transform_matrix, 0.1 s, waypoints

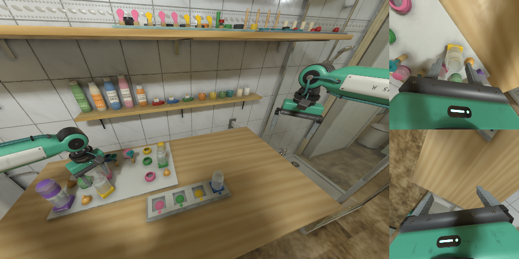R 581 -363 1168, 0 0 -100, 47 88 0, 110. L 484 429 977, 0 0 -100, -86 51 0, 59. Base. Camera 143 3 1459, 83 2 -55, 3 -100 0
right matrix: -0.883 0.469 -0.001 0.581 0.469 0.883 0.001 -0.363 0.001 0.000 -1.000 1.168; gripper: 0.110
left matrix: -0.513 -0.858 -0.003 0.484 -0.858 0.513 -0.001 0.429 0.002 0.003 -1.000 0.977; gripper: 0.059
base: 0.000 0.000 0.000

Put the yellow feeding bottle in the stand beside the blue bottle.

right matrix: -0.887 0.463 -0.001 0.581 0.463 0.887 -0.001 -0.363 0.001 -0.002 -1.000 1.168
left gripper: 0.030
base: 0.001 0.000 0.000
